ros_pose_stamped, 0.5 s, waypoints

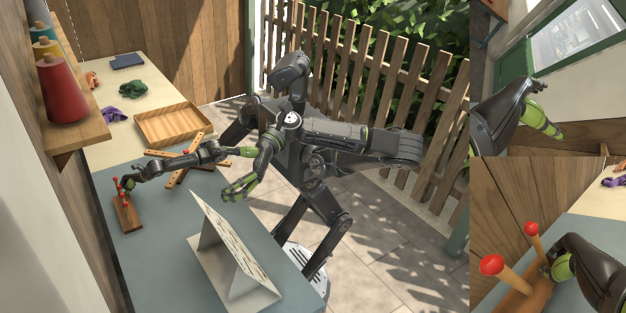R 673 -417 41, 69 22 -69, 29 -96 -1, 4, tips 15 32 124, 16 58 125, 7 44 67, -9 40 59, -21 40 53. L 487 334 648, 97 -26 -2, -24 -91 33, 96, tips 15 12 123, 21 -106 124, 4 -106 125, -13 -107 122, -28 -104 102. Base. Camera 735 892 1151, -36 -71 -60, -88 47 -2
right_pose: {position: {x: 0.6735, y: -0.4166, z: 0.0413}, orientation: {x: -0.910, y: -0.136, z: -0.386, w: 0.061}}
right_gripper: {position: 0.0041}
right_thumb: {thumb_x: 0.0149, thumb_y: 0.0319, thumb_z: 0.1240}
right_index: {index_x: 0.0158, index_y: 0.0583, index_z: 0.1250}
right_middle: {middle_x: 0.0065, middle_y: 0.0438, middle_z: 0.0671}
right_ring: {ring_x: -0.0095, ring_y: 0.0399, ring_z: 0.0589}
right_little: {little_x: -0.0211, little_y: 0.0397, little_z: 0.0532}
left_pose: {position: {x: 0.4871, y: 0.3339, z: 0.6481}, orientation: {x: 0.714, y: 0.024, z: 0.668, w: 0.205}}
left_gripper: {position: 0.0960}
left_thumb: {thumb_x: 0.0150, thumb_y: 0.0120, thumb_z: 0.1231}
left_index: {index_x: 0.0211, index_y: -0.1057, index_z: 0.1242}
left_middle: {middle_x: 0.0040, middle_y: -0.1062, middle_z: 0.1253}
left_ring: {ring_x: -0.0126, ring_y: -0.1069, ring_z: 0.1215}
left_little: {little_x: -0.0282, little_y: -0.1044, little_z: 0.1022}
base: {forward: 0.0000, left: 0.0000, turn_left: 0.000}

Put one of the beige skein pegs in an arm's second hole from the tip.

right_pose: {position: {x: 0.6692, y: -0.4215, z: 0.0709}, orientation: {x: -0.911, y: -0.132, z: -0.386, w: 0.059}}
right_gripper: {position: 0.0000}
right_thumb: {thumb_x: 0.0162, thumb_y: 0.0451, thumb_z: 0.1201}
right_index: {index_x: 0.0177, index_y: 0.0463, index_z: 0.1212}
right_middle: {middle_x: 0.0066, middle_y: 0.0438, middle_z: 0.0631}
right_ring: {ring_x: -0.0105, ring_y: 0.0415, ring_z: 0.0569}
right_little: {little_x: -0.0211, little_y: 0.0407, little_z: 0.0512}
